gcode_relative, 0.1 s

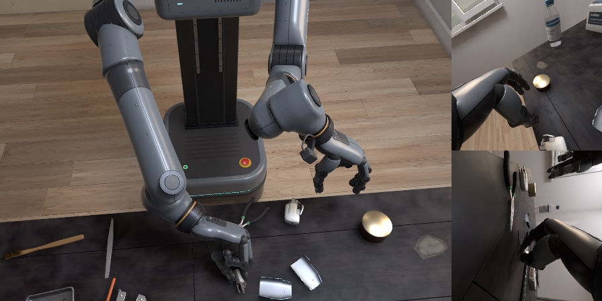R 784 6 18, 70 16 -70, -4 98 18, 0, tips 15 35 123, 24 58 125, 6 44 69, -13 40 61. L 653 225 104, 20 -2 -98, 1 -100 2, 58, tips 17 -10 124, 27 -84 125, 6 -84 125, -13 -40 67. Camera 1082 -44 806, -61 6 -79, 9 100 0

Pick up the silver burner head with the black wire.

T1 G91 G1 X0.7 Y-0.4 Z7.1 A0.0 B0.0 C0.0 S0.3
T1 M100 (thumb) -0.3 -1.8 0.2
T1 M100 (index) -0.1 2.0 1.0
T2 G91 G1 X0.0 Y0.1 Z0.0 A0.0 B0.0 C0.0 S58.1
